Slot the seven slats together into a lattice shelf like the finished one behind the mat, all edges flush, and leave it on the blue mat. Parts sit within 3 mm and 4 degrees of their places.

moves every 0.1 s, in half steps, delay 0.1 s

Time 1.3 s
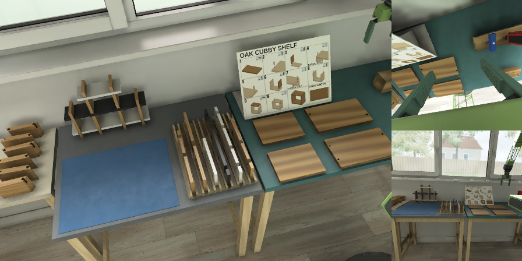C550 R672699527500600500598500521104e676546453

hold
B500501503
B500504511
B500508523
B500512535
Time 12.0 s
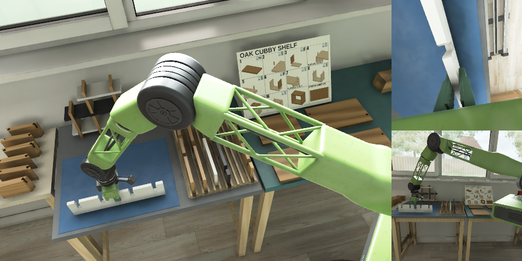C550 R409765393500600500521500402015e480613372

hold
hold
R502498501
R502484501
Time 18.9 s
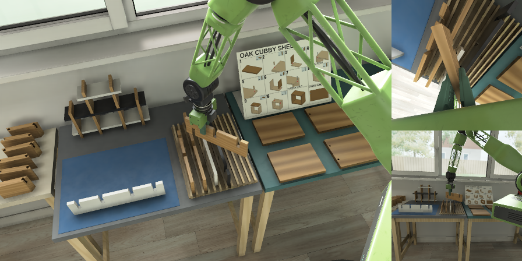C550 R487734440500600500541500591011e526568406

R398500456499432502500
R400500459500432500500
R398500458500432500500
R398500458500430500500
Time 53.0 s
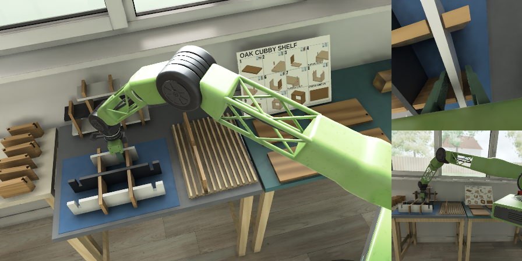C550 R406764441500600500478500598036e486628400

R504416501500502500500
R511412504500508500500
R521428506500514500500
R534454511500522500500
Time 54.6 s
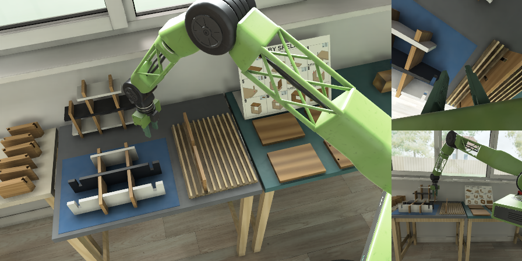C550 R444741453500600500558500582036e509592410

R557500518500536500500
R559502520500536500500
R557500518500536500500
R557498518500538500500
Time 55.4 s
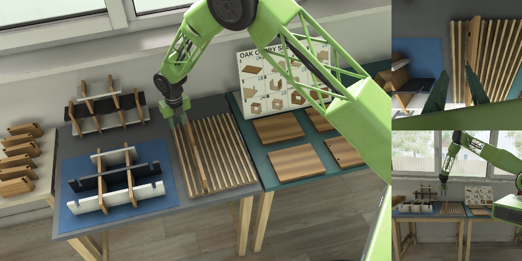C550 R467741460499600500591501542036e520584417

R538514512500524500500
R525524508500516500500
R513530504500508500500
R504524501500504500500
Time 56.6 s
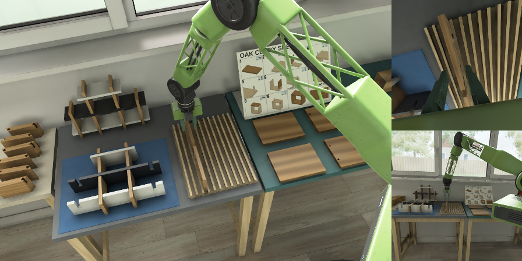C550 R476754463500600500597500523036e521591424

R502556501
R500542500
R500524500
R500510500
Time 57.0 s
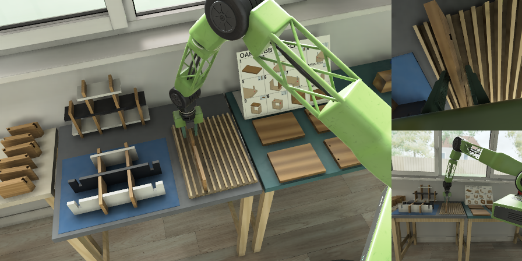C550 R476763463500600500597500523036e518598427

R500502500
R500500500500500500464
hold
hold
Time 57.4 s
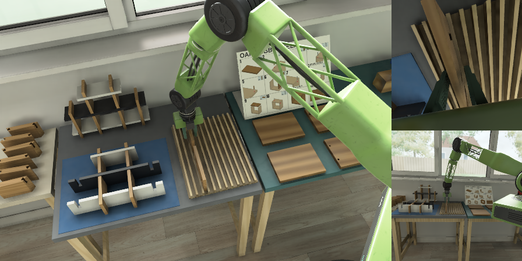C550 R476764463500600500597500523020e518599427

hold
hold
hold
R500496500
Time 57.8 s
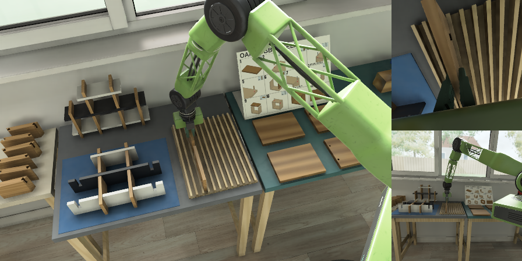C550 R476764463500600500597500523011e518599427

R500484500
R500468500
R500440500
R499418498
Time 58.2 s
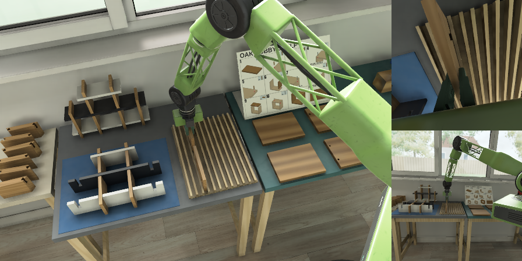C550 R476757463500600500597500523011e520593425

R497406495
R493408488
R479424466
R465446443
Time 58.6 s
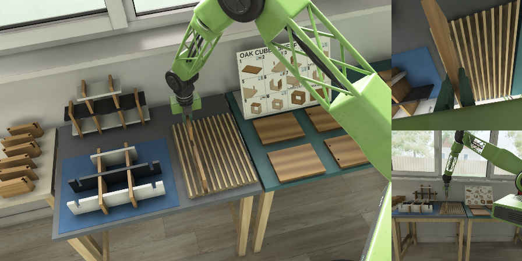C550 R474737460500600500597500522011e524579417

R454474425
R449492415
R446500410
R444500410
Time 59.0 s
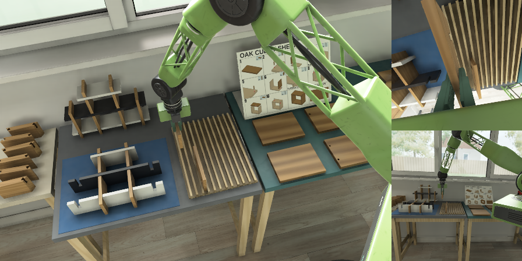C550 R463734442500600500597500523011e518576404

R445502412
R445502412500502500500
R446502410
R447504413
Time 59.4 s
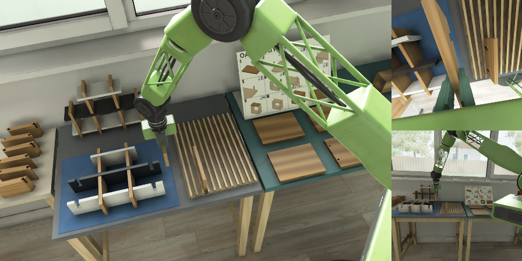C550 R453734425500600500598500522011e511576394

R453510423
R459520435
R474528456
R488532478
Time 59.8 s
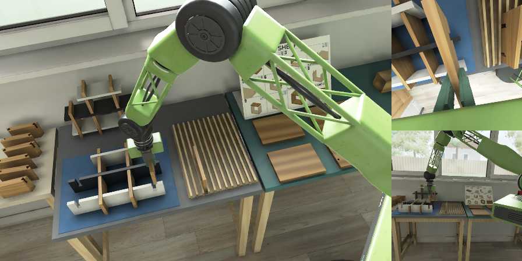C550 R443738409500600500598500522011e504578383

R497522495
R500512500
R500504500
hold
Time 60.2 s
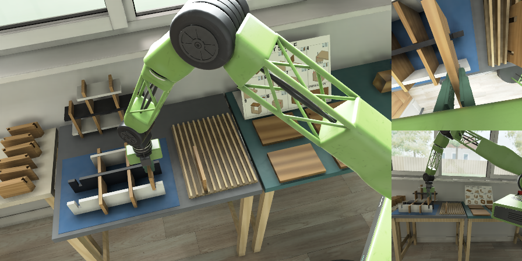C550 R442742407500600500598500522011e500582382

hold
R500510500
R499520502
R499530502
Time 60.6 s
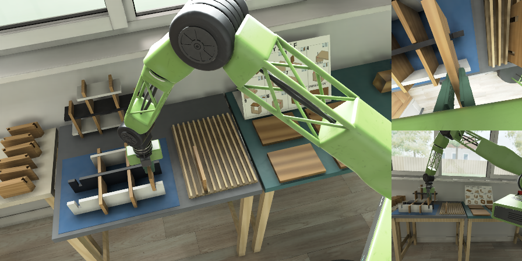C550 R442744407500600500598500522011e499584383

R500536500
R500550500
R500564500
R500566500
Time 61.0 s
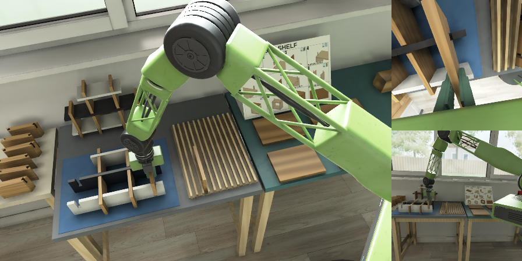C550 R442755407500600500598500522011e495592384

R500560500
R499544502
R500526500
R500508500
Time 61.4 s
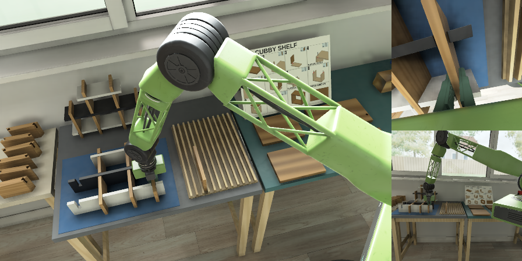C550 R442765407500600500598500522011e491599386

hold
hold
R500504500502502501525
hold
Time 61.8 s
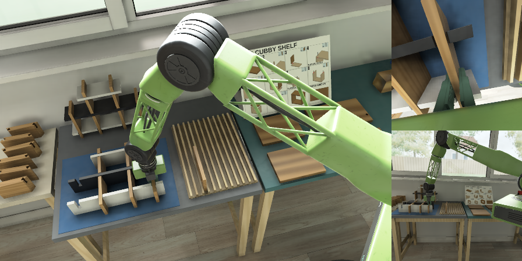C550 R442765407500600500598500521014e491599386

R500502500
hold
hold
hold
R500492500
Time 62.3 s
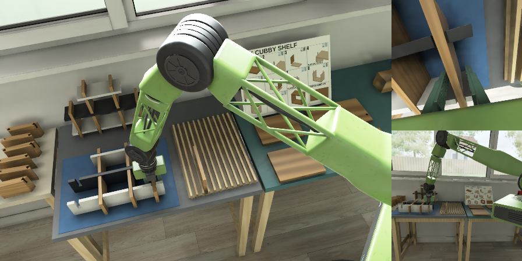C550 R442765407500600500598500521036e491600386

R500480500
R500456500
R500430500
R512416502
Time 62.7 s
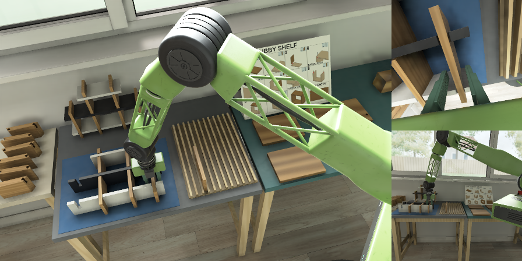C550 R442758407500600500598500521036e493596385

R528418504
R550434509
R574458512
R590480515500498500500
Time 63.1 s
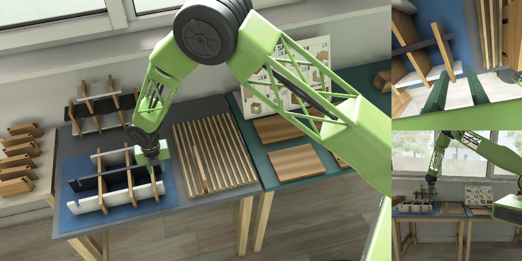C550 R453742409500600500598500521036e505578385

R596492515
R598498515
R598500515
R591506515499498498500
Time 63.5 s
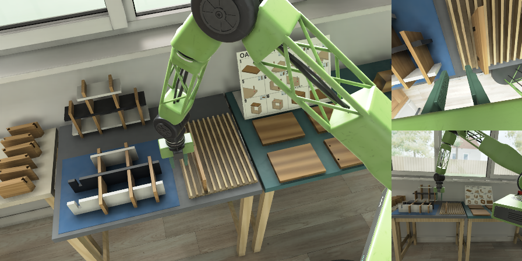C550 R474741412499600500598501522036e513571391

R578514513
R558522509
R534528504
R514526502
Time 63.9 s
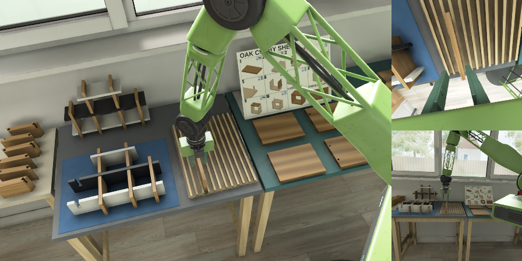C550 R487745414500600500597500523036e516572397

R502516501
R500506500
hold
hold
hold
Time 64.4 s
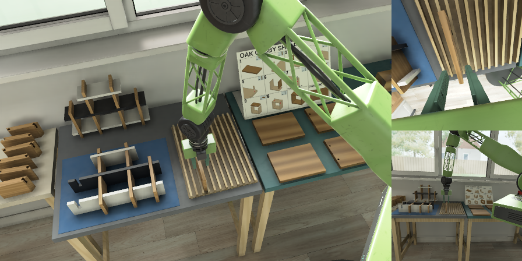C550 R487747415500600500597500523036e515573398

R498512508
R498528514
R498548512
R499560504
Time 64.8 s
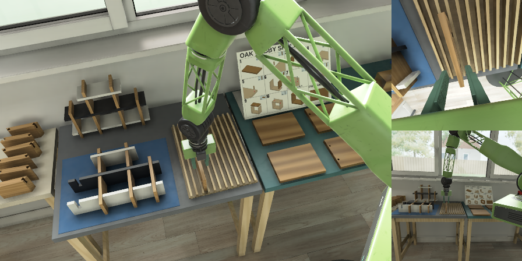C550 R487752417500600500597500523036e513578401

R499558502
R499546502
R500526500
R500512500
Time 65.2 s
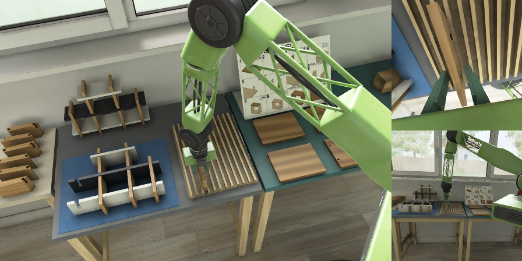C550 R487763417500600500597500523036e508587404

hold
hold
R500500500500500500464
hold
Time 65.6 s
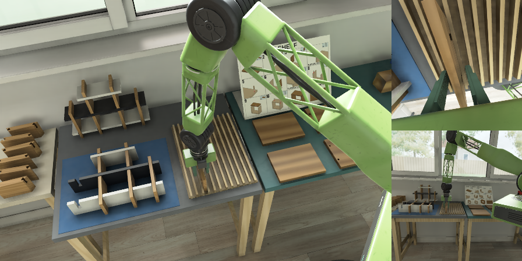C550 R487764417500600500597500523036e508587404

hold
hold
hold
hold
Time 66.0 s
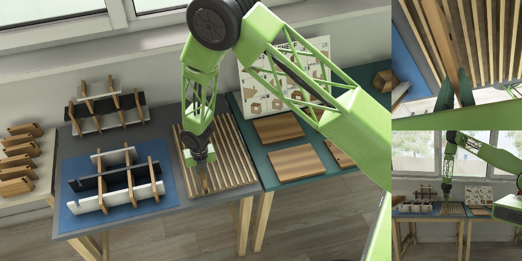C550 R487764417500600500597500523011e508587404

R500496500
R500484500
R500466500
R500438500
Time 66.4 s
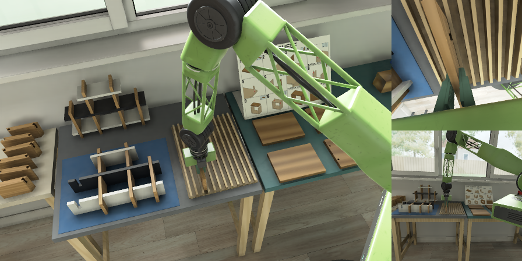C550 R487760417500600500597500523011e510584403

R498414499
R495402496
R483406495
R455428490
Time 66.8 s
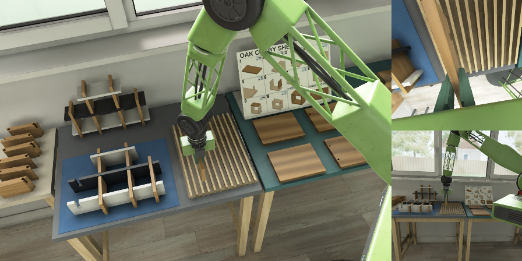C550 R485740416500600500597500523011e519568396

R427450484
R408476480
R400492478
R396502479
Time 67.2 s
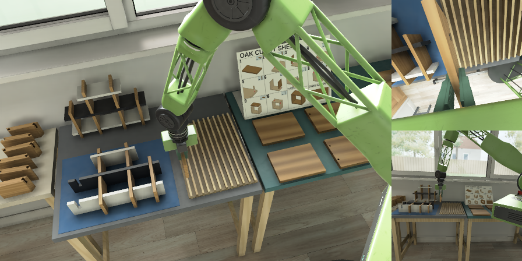C550 R470734413501600500597499523011e516567389

R394502478
R394502476
R394500476501502502500
R396502477
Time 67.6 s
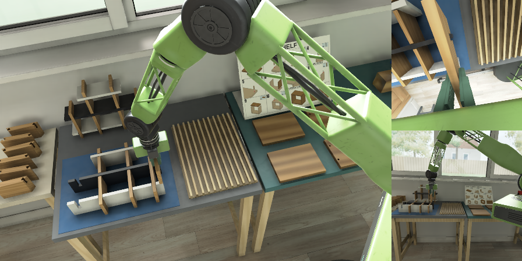C550 R444734407501600500597499522011e504576381

R396500479
R396502479
R396502479
R396502477
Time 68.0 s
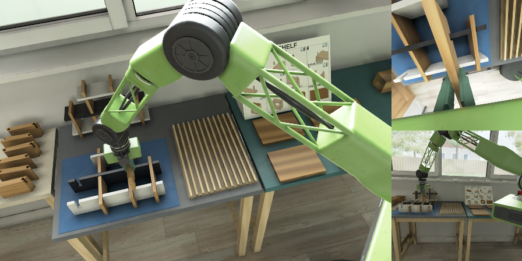C550 R421734402500600500598500522011e495586375

R396500477
R396500477
R396502479
R394504478
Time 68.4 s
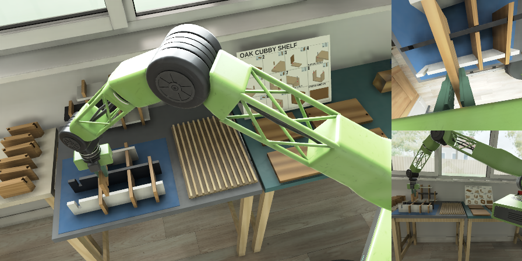C550 R401734398500600500598500522011e487596372

R396504477
R406510480
R419518484
R447530490
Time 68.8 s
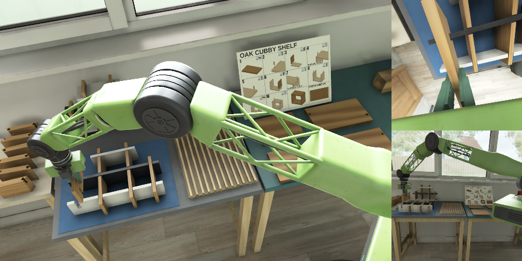C550 R379736393500600500598500522011e478614367

R475534494
R492524500
R498510501
R500504500
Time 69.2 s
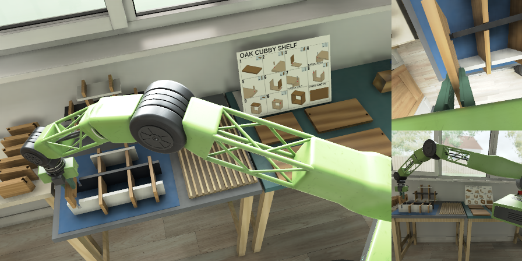C550 R373742392500600500598500522011e473626366

hold
hold
hold
R501508502
R503520503500502500500
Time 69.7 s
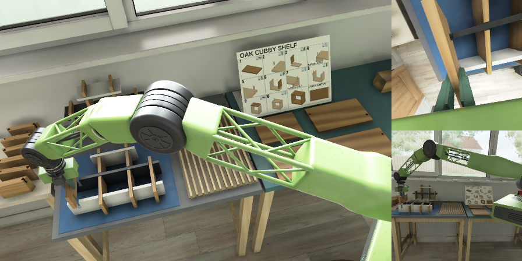C550 R374742392500600500598500522011e473626366

R501530502
R500536500
R500552500
R500564500
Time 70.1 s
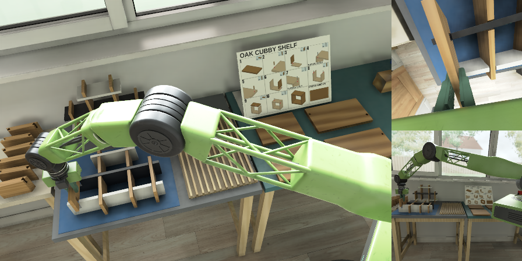C550 R374751392500600500598500521011e472632367

R500568500
R500558500
R500542500
R500526500
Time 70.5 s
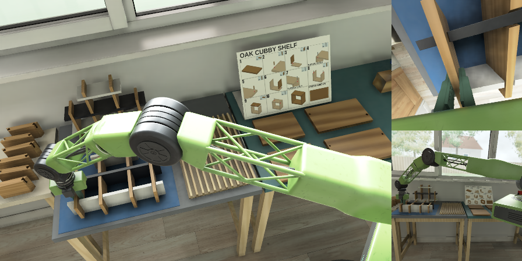C550 R374764392500600500598500521011e470641367

hold
R500504500
hold
hold
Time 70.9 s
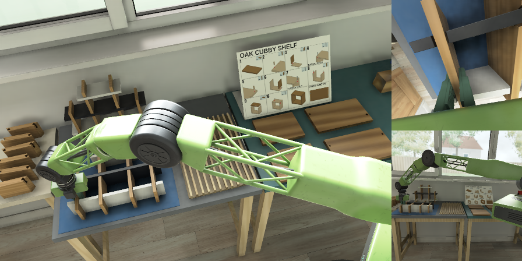C550 R374765392500600500598500521011e470642368

R500504500500500500525
hold
hold
hold
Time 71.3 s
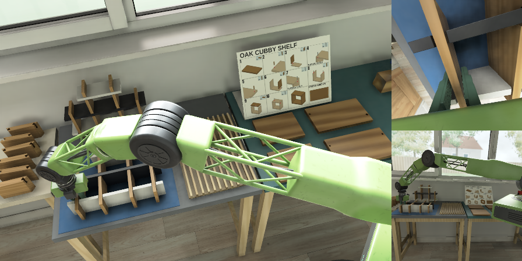C550 R374766392500600500598500521034e469642368

hold
hold
R500492500
R500476500
R502452501
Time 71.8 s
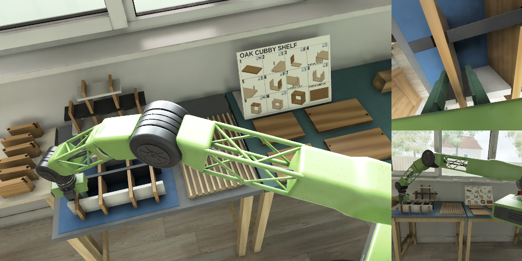C550 R374764392500600500598500521036e470640368

R502426501
R507406504
R518402510
R534408519500500500540
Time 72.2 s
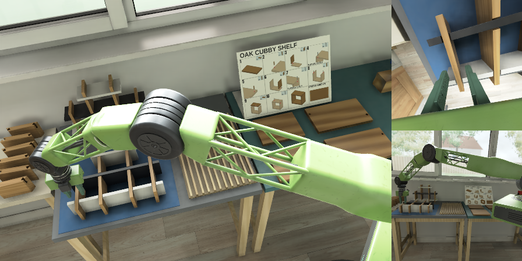C550 R375747393500600500598500521036e474626367

R549416525500500500540
R556426528500500500540
R556436528501500498540
R547450525501500498531
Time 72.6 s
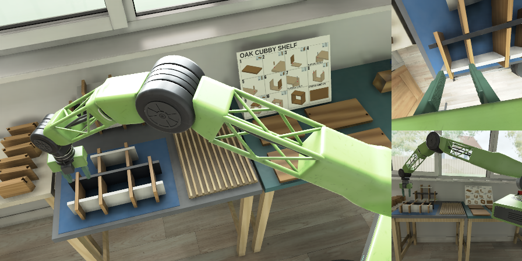C550 R386730398499600500598501521066e482606370

R534462519
R522476511
R513488504
hold
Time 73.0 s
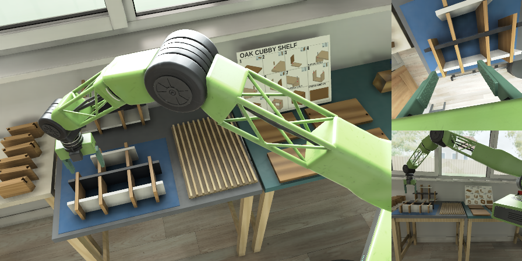C550 R393723402500600500598500521090e487598372

hold
hold
hold
hold
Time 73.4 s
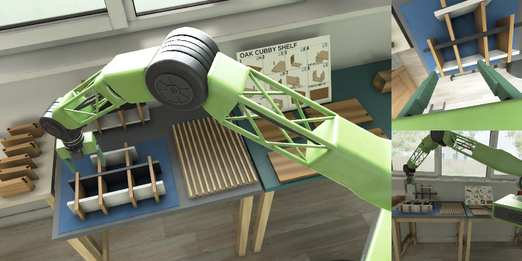C550 R393722402500600500598500521090e487598372

hold
hold
hold
hold
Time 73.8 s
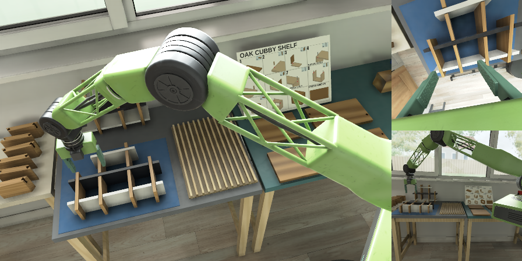C550 R393722402500600500598500521090e487598372

done
